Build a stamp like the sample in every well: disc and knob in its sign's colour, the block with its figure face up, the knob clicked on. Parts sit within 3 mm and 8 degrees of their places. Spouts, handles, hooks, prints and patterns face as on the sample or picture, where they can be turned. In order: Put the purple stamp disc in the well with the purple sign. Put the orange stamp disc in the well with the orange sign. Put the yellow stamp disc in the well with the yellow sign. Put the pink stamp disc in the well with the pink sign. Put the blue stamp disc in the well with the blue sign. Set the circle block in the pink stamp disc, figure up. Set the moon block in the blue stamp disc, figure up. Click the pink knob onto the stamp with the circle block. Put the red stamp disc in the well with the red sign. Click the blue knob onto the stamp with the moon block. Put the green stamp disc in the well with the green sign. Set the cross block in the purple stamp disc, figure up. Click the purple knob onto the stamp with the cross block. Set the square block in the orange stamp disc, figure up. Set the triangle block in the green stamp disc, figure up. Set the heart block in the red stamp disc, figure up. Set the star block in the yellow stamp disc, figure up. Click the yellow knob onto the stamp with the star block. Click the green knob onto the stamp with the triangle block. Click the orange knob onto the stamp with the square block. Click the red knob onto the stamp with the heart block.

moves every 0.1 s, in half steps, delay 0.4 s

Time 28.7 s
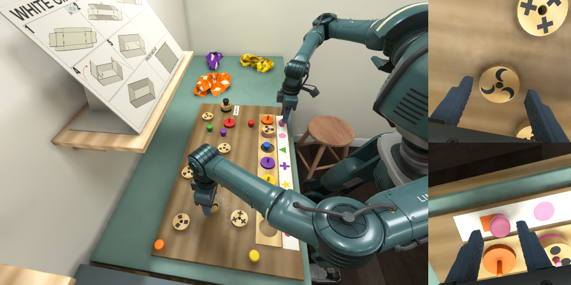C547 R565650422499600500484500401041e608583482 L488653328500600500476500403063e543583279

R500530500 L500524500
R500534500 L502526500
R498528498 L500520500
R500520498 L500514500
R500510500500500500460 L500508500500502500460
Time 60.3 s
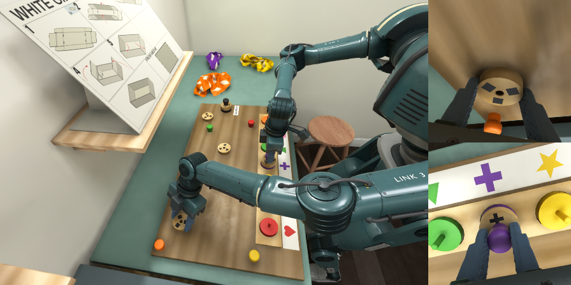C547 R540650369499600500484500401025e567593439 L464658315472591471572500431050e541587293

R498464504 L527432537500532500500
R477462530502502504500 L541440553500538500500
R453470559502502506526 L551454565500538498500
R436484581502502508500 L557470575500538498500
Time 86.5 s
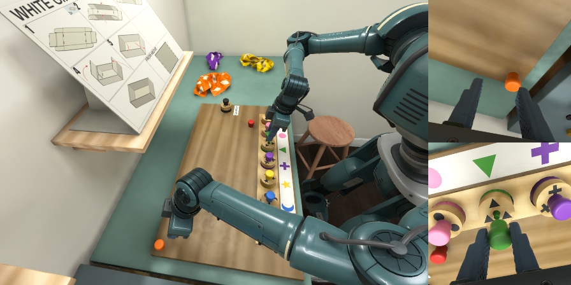C547 R542643389479598504484500401025e577589459 L459642303459591500499500400041e545577268

hold
hold
hold
hold
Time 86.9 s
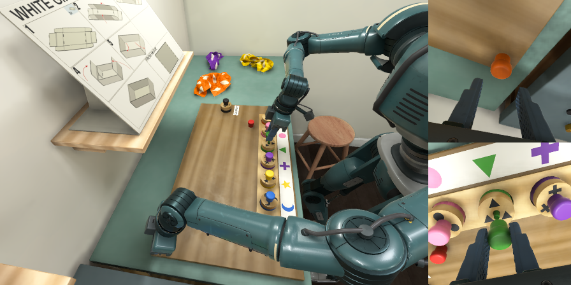C547 R542643389479598504484500401025e577589459 L451648298454589499501500400041e544580273

hold
R504500500
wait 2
L500502500
hold
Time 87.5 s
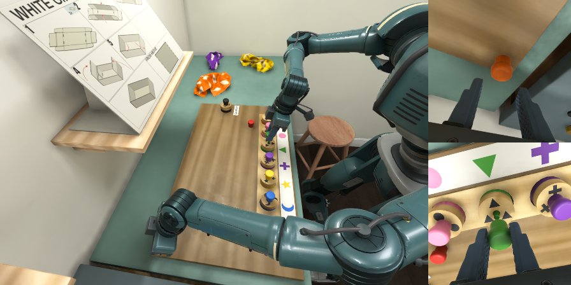C547 R542643389479598504484500401025e577589459 L451648298453589499501500400041e544581273

hold
R502508500 L502514502
R504516500 L502530502
R504520500 L502538500
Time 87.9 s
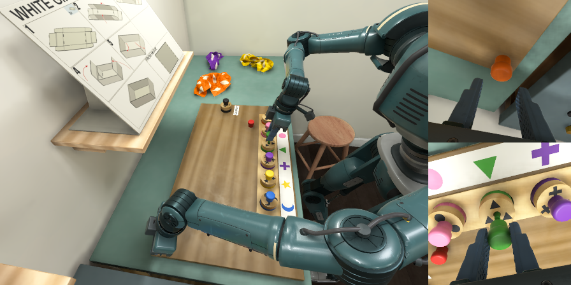C547 R542643389479598504484500401025e578589459 L451649298453589499501500400041e544581273

R502518500 L500532500
R500516500 L500520500
R498516500 L500510500500500502460
R500524500 L500504500
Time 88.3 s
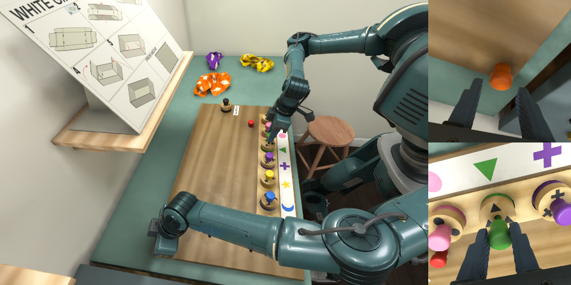C547 R543645389479598504484500401025e578590459 L451653298454589499501500400041e544582274

R500530500 L500504500
R502530500 L500502500
R502538500
hold
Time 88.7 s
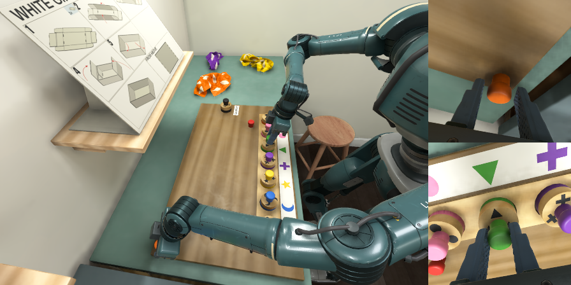C547 R543649390479598504484500401025e578592459 L451656299453588499501500400033e544585275

hold
hold
hold
L494504500
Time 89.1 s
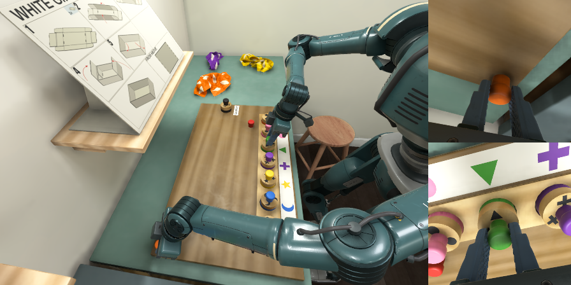C547 R543649389477597504484500401025e579592458 L452656299452588499501500400023e545585275

hold
L494504500
hold
hold
hold
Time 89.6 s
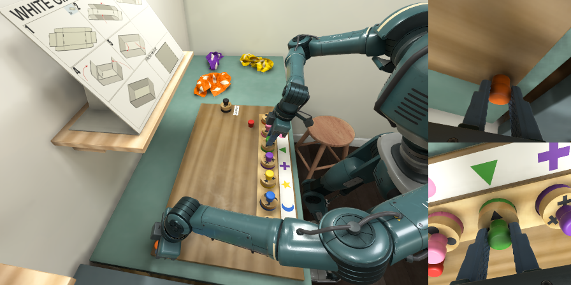C547 R542649389477597504484500401025e579593458 L451657298453588499501500400023e544585275

R502522502 L498486502500502498500
R504510502 L500464506500504498500
R504506502 L514438522500510500500
R502502500500500498513 L533426543500514500500
L549434565500516500500
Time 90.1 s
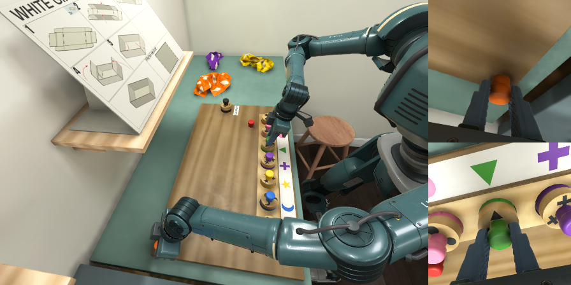C547 R542649389477597504484500401025e579593458 L451657298453588499501500400023e544585276

R502500500 L559454579500518500500
R500496502 L566472587500520500500
R500492500 L568482589500518498500
R500478502 L568492589500518498500
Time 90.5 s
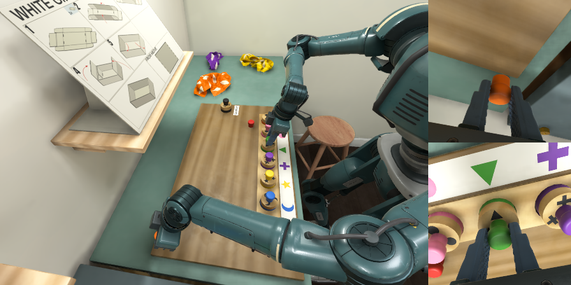C547 R543649389479598503484500401028e579592459 L454645303453588502495500400023e545579269

R498462508500500498500 L568496591502518500500
R485444532500500494500 L570500591502518500500
R475438560498500492503 L570500593500520500500
R462450583498500492500 L568502593500520500500
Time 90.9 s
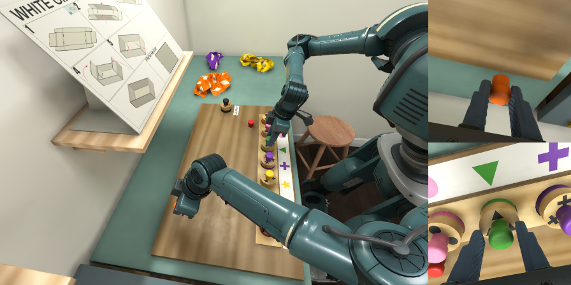C547 R543649390479598504484500401038e579592459 L468638320454588508482499402023e546574265

R458470597500500492500 L568500591500518498500e485494540
R456486601500500492500 L568502589500518498500
R454494605500500492500 L570500589500518500500
R454500605500500490500 L570502589500518500500
